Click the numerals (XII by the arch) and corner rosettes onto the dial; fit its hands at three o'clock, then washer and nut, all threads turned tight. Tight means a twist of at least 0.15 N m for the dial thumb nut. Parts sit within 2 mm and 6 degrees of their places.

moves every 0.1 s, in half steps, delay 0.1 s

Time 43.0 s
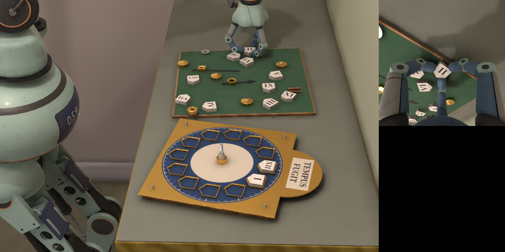C535 R532689611500600500600500502030t500477633i520512633m481511633e469574583

Rt500507496i489494493m511494493
hold
R500496500
R500492500
R500488500
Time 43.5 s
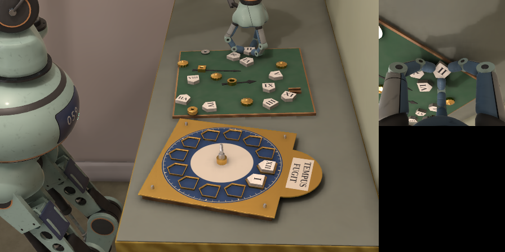C535 R532689611500600500600500502027t500478632i520510632m482510632e468574583

R500484500
R502482501
R502482501
R500486500
R500490500
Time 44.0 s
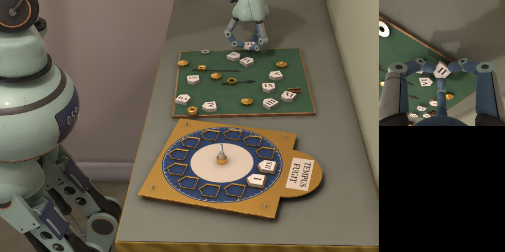C535 R532684611500600500600500502027t500478632i520510632m482510632e467572583

hold
hold
hold
R499496493500502500500
R498492484500506500500
R496490468500510500500
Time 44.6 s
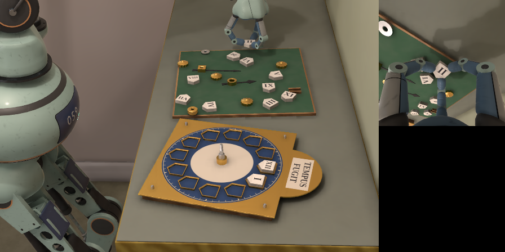C535 R532683610500600500600500501027t500478632i520510632m482510632e466570582

R495488455500514500500
R491486436500520500500
R490484423500524500500
R488482407500530500500
R488480396500534500500
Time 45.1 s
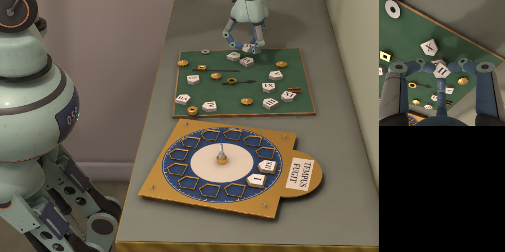C535 R530680596500600500599500486027t500478632i520510632m482510632e464565575

R487480393500536500500
R486480391497538501500
R486480389497540501500
R486480391500540500500
R486480391500538500500
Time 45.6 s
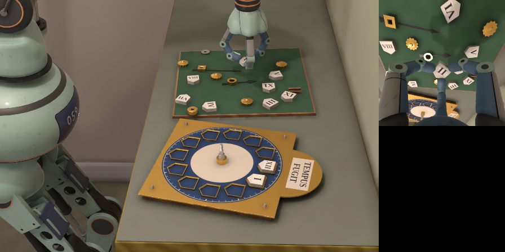C535 R526674563500600500586500450027t500478632i520510632m482510632e459556557

R488482392497538501500
R488486392497538501500i488496493m510496494
R488486392500538500500
R486488391500538500500
R486492391497540501500
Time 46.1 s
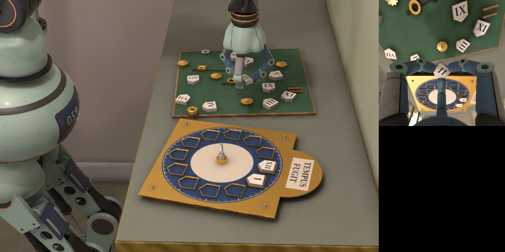C535 R522670534500600501563501422027t500478632i519511632m481510632e455553545

R486496389497540501500
R486498391498538499500
R486502391498538499500
R486506389499540502500
R488512390499538502500
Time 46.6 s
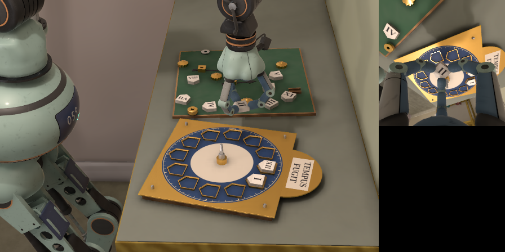C535 R518669503500600500530500405027t500478632i519511632m481510632e454557531

R486518391498538499500
R486522395498534499500
R488526402498532499500
R489532416498528499500
R492532430498522499500
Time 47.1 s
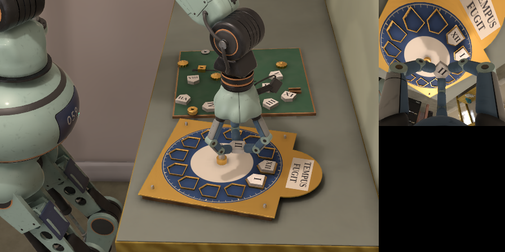C535 R514675475500600500497500400027t500478632i519511632m481510632e456566517

R493530448500516500500
R495528464500510500500
R497524480497506501500
R501518492
R500512500
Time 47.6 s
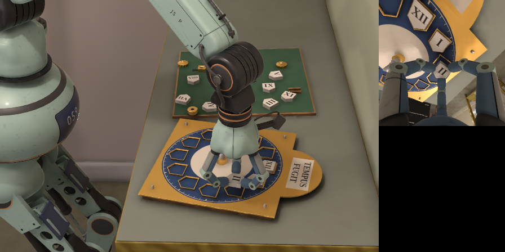C535 R513682464500600500486500401027t500478632i519511632m481510632e458573511

R500508500
hold
hold
hold
hold
hold
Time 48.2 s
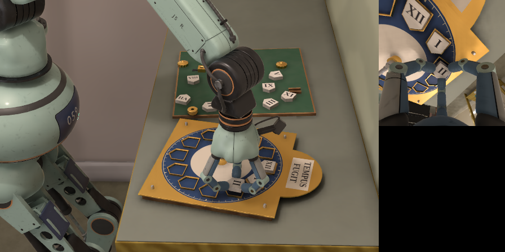C535 R513684464500600500486499401027t500478632i519511632m481510632e458574511

R499504502
R499506502
R499506502
R499506502
R499508502
R499506502
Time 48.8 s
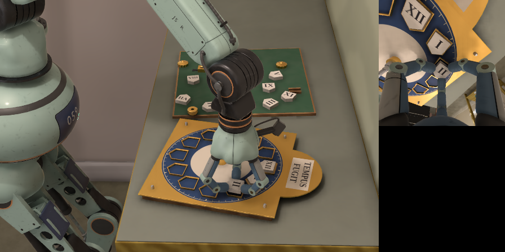C535 R513685464500600500486499401027t500478632i519511632m481510632e458574511

R500504500501500498500
R500504500t500504498i491497495m508497496
Rt500501499i497499498m503499499
R500500500t500499500i501501500m499500500
Rt500497500i503501500m497501500
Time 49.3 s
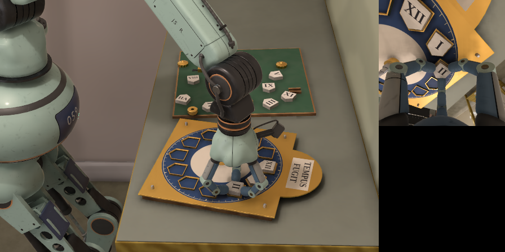C535 R513686465500600500486500401028t500478632i520511632m481510632e458574510

Ri502501500m498501500
hold
Rm499501500
Rm499501500
Rt500499501i500501500m499501500
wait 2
R500494500
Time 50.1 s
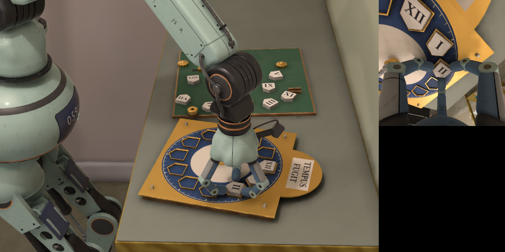C535 R513686465500600500486500401035t500474633i522513633m478512632e458574510

R500488500
R500488500
R500490500
R500494500
hold
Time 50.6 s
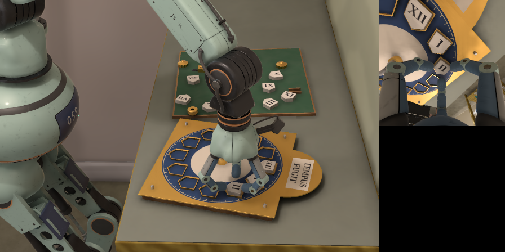C535 R513683465500600500486500401035t500474633i522513633m478512632e458573511

Rt500507500i495497500m505498500
Rt500513500i490494500m510494500
Ri490494500m510494500
Rt500500499i498499499m502499499
Rt500502497i495497496m505497496
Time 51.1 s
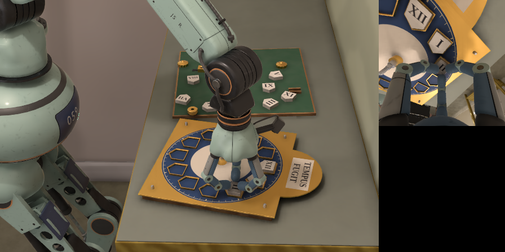C535 R513684465500600500486500401014t500485632i513508633m487507632e458573511

Rt500499500i499499500m501500500
Rt500503499i495497498m505497498
Rt500504498i493496496m508496496
Rt500503501i500500501m501500501
Rt500500501i500500501m500500501
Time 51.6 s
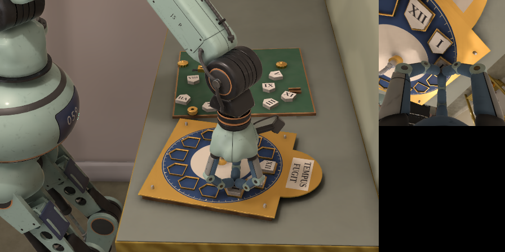C535 R513684465500600500486500401005t500488631i508505630m492505630e458573511

Rt500500502i503502503m497502503
Rt500501500i498499500m502499500
Rt500500501i501501502m499501502
R500502500m499501501
R500506500i502501501m498501501
R500512500
R500514500
R500516500
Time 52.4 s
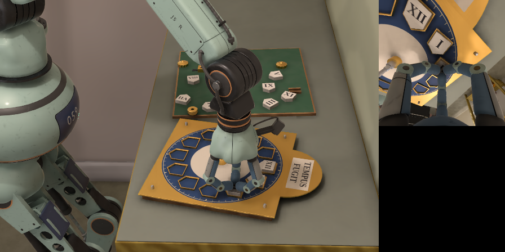C535 R513685465500600500486500401008t500488632i510506632m490506632e458574511

R499524502
R499532502t500500501
R499538502t500501500i499499500m501499500
R499540502501500503500t500503499i496497498m505497498
R500542500t500506498i492495496m508495496
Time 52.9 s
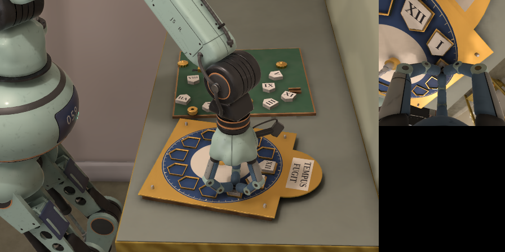C535 R513686465501600499486499401008t500488630i510506630m490506630e458574510

R498540499t500506499i492495497m508495497
hold
Rt500503501
hold
R497534501
R497524501t500501503i497498501m502500501
R497510501t500497504i502501504m497503504
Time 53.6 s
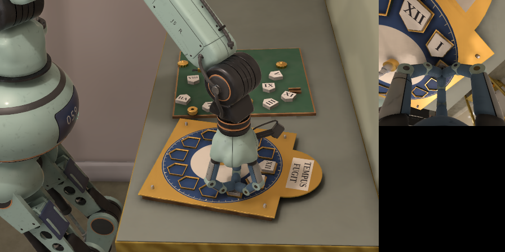C535 R513687465501600499486499401000t500491627i507505627m494503627e459575510

R497494501t500494505i506503505m494505505
R497476501t500488505i511506505m490507505
R501462507t500479504i519510504m484509503
R508458518t500487501i512507501m488507501
R513462538500498500500
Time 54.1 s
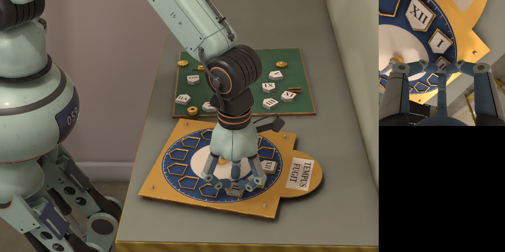C535 R513681466500600500486500401031t500475633i521512633m481511632e457571513

R517466554500496500500t500500499
R524474574500496500500
R528482591502496501500
R532488601502494501500i500499500
R534494602500492500500
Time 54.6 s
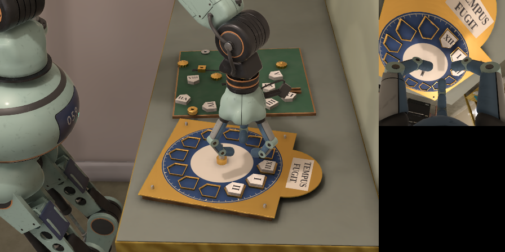C535 R519673485500600500490500401039t500473632i524514633m477514632e458563524

R534502604500492500500
R533506606502492501500
R535510607502492501500
R535512607500492500500
R535514605500494500500
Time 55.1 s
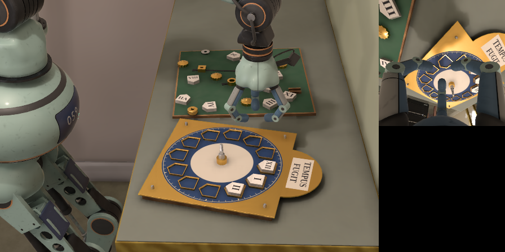C535 R529674514500600500497500400039t500473632i524513633m477514632e462563538

R532516601502494501500
R529518594502494501500
R526518580
R522516563501498498500
R514514545501498498500
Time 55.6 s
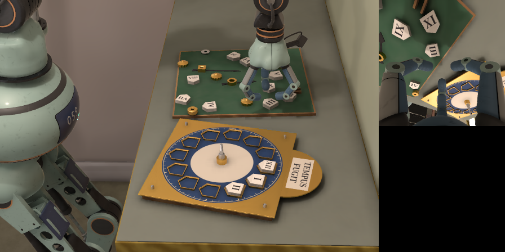C535 R537679539500600500502500400039t500473632i524513633m477514632e467567548

R507512525
R503508510500498500500
R501504503
hold
hold
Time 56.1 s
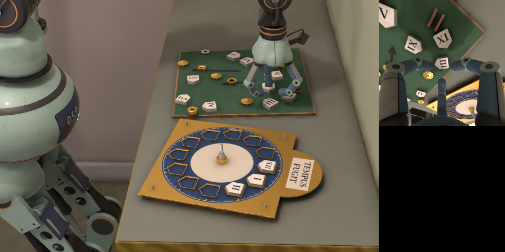C535 R539681543500600500503500400039t500473632i524513633m477514632e469568550

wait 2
R500510500
R500518500
R498524499
R498526499
R499526497500498500500
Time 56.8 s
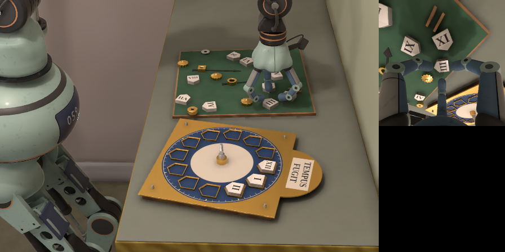C535 R538686543500600500503500400039t500473632i524513633m477514632e470570550

R499524497
R500516500
R500510500
hold
hold
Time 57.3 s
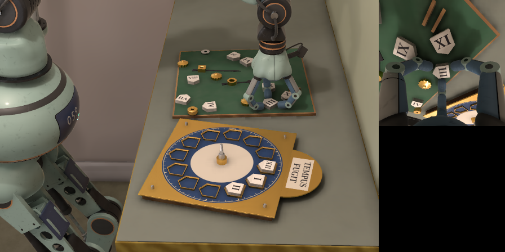C535 R538690543500600500504500400039t500473632i524513633m477514632e472573549

Rt500505500i496498500m504498500
hold
Ri495498500m504498500
Rt500503500i496498500m504497500
Rt500498500i499500500m504497500
Rt500500499i497498498m502499499
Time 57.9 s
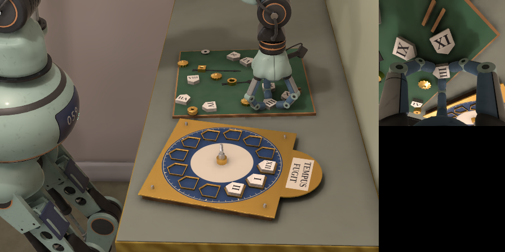C535 R538689543500600500504500400029t500477633i520511633m481511633e472572549

Rt500503498i493496496m505497496
Rt500506497i493496495m506497495
Rt500507497i493495496m506496496
R500496500
R500492500m506496497
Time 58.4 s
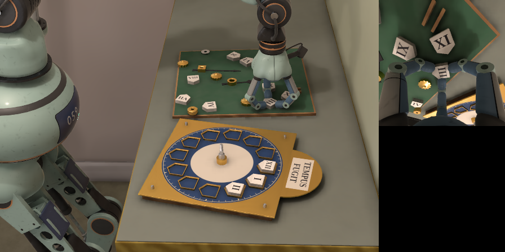C535 R538689543500600500504500400027t500477632i518511632m482510631e471572549

R500488500
R500484500
R500482500
R500482500
R500486500
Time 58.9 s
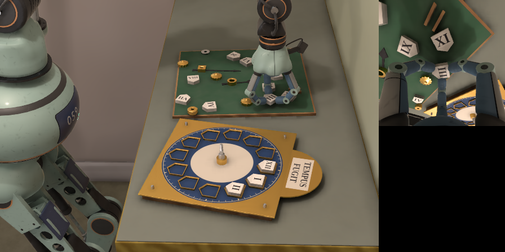C535 R538686543500600500504500400027t500477632i518511632m482510632e470570550

R500490500
hold
R500498500
Ri494493496
hold
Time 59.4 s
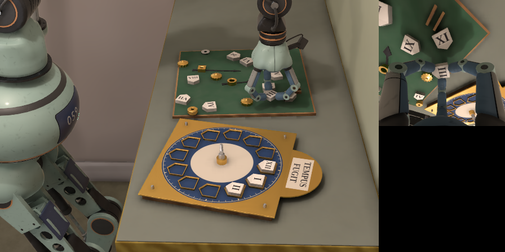C535 R538684543500600500504500400027t500477632i518511632m482510632e469569550

hold
R498494495
R493488486500498500500
R486484471500494500500i493493495m505495497
R480480458500492500500
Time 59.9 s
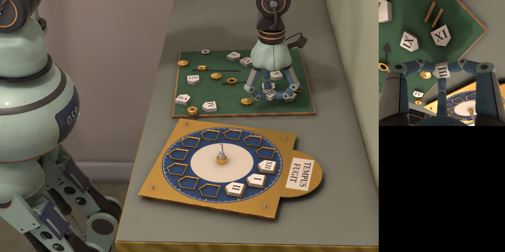C535 R537682540500600500506500400027t500477632i519510632m483511632e468567548

R474476442500490500500i492493495
R466474428502488501500t500507496m506494496
R459474415502486501500i492492494
R454474406500482500500t500508496
R453474401500480500500m507495496
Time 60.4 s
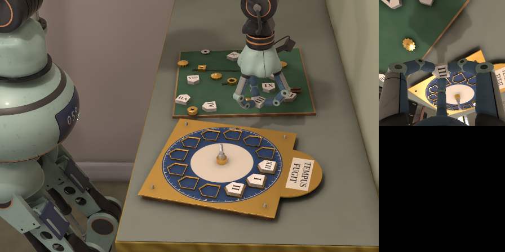C535 R527675519500600500519500402027t500477632i518510632m482510632e461560539

R452478401500478500500i492491494m507494496
R452482399499478502500i491491493m508494495
R454486400499478502500t500509495
R454494400498478499500
R452500401498480499500
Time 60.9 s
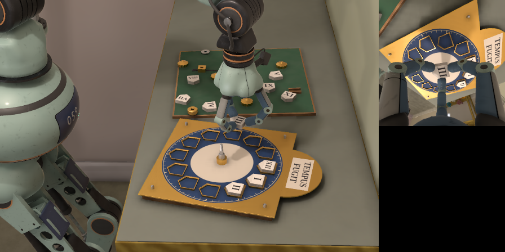C535 R514671492500600500539500408027t500477632i518510632m483510632e453557527

R454508406500482500500
R458516412500484500500
R464528423499486502500
R470536436497488501500
R476542452498492499500
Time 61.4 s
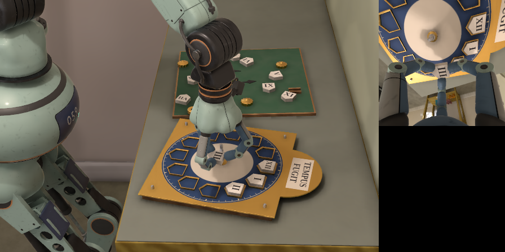C535 R503676470500600500552500414027t500477632i518510632m483510632e451562515

R484538465498494499500
R492530482
R497522492
R499514497
hold
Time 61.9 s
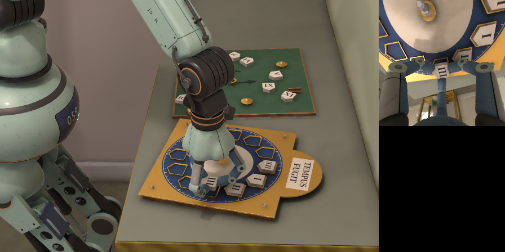C535 R501684464500600500554500416027t500477632i518510632m483510632e452567511

R500502500i492490493m507494495
hold
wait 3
R499502502
R499506502500502500500
R499508502m506494496
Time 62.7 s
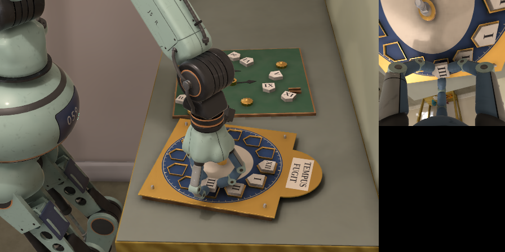C535 R501684465500600500554500416027t500477632i519510632m483510632e453567511

R500508500
R500508500
R500506500
R500504500
Rt500507496i493493495m504495497
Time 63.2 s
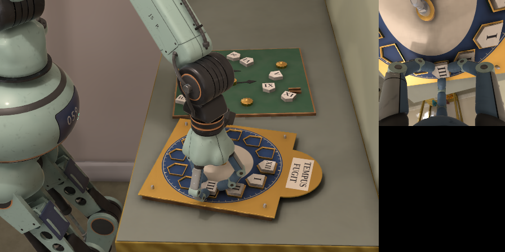C535 R501686465500600499553500415027t500477632i519510632m483510632e453568511

R500504500t500502499i498497499m502498499
Rt500499500i501501500m499501500
Rt500497500i503502500m497502500
hold
R500502500
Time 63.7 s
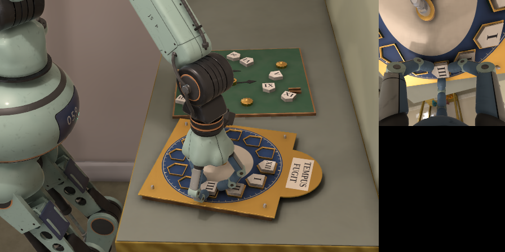C535 R501686465500600500553499415031t500474632i519510631m480511632e453568510

hold
Rt500501500i503502502
Ri504502502
hold
Ri504502503
Rt500506500i498500502m504498500
Ri497499501
Rt500502500i499500501
Ri499500500m501500500
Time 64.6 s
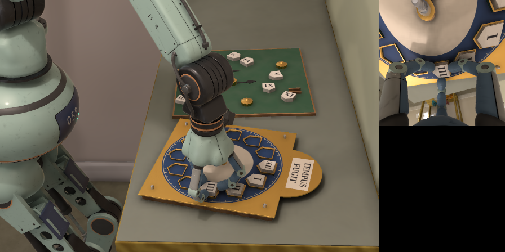C535 R501686465500600500553499415028t500477633i519511632m481510632e453568511

Rt500503498i496498498m504498498
Ri496498497
R500502500502502501500t500504498i495497498m505498498
R500502500502508501500m505497497
R500502500500514500500t500505498i494496497m506497497
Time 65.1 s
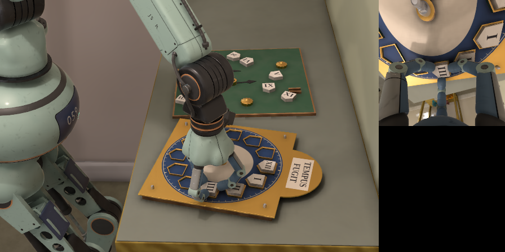C535 R501686465500600500552500415027t500477633i518510632m482510632e453568510

Rt500506497i493496496m507496496
R498502499499504502500
hold
Rt500505498i494497497m505497497
Rt500502499i498499499m502499499
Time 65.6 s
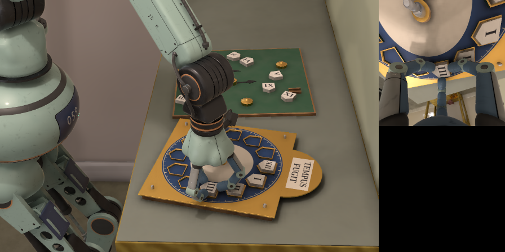C535 R501686465500600500547500412027t500477633i519510632m482510632e453568510

Rt500499500i501501500m499500500
Rt500496500i503502500m497502500
hold
Rm498501500
Rt500500499
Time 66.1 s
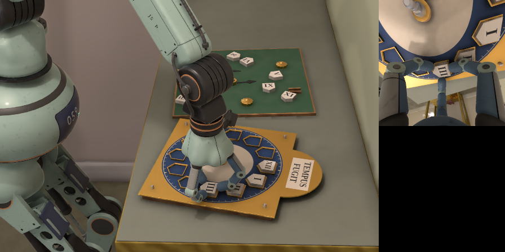C535 R500686465500600500547500412033t500474633i520511632m479512632e453568510

Rt500501500i502501501
Ri503502501
hold
Ri503502502
hold
R503496499i503502502
R502490501
R499488502i502501501
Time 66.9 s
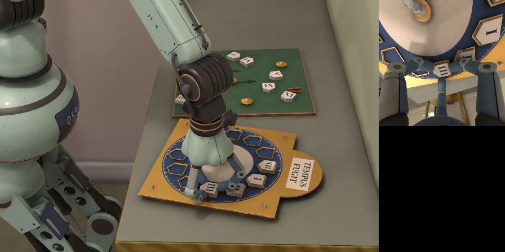C535 R501686465500600500547500412034t500475633i522513633m479512632e453567511

R499490502i500500499m499500500
R499494502i499499499
hold
Ri499500500
Rt500506500i495497500m505497500
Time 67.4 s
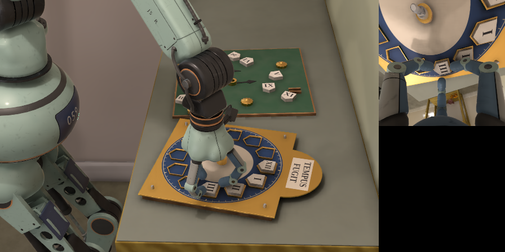C535 R501684465500600500547500412035t500475633i523513632m478512633e452566511

Rt500512500i490494500m510494500
Rt500511500i490494500m510494500
Rt500500499i498499499m502499499
Rt500501498i496498497m504498497
Rt500499500i499500500m501500500
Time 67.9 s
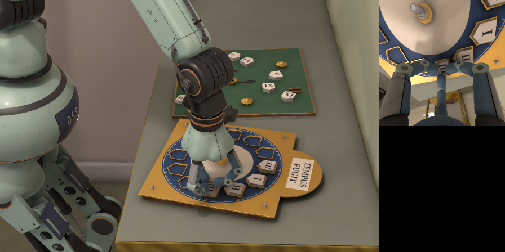C535 R501684465500600500547500412016t500483632i514508632m487507632e452566511

Rt500502499i496498499m504498499
Rt500503498i495497497m505497497
Rt500504501i498499501m501499501
Rt500500501i500500501m500500501
Rt500501501i501501502m498501502
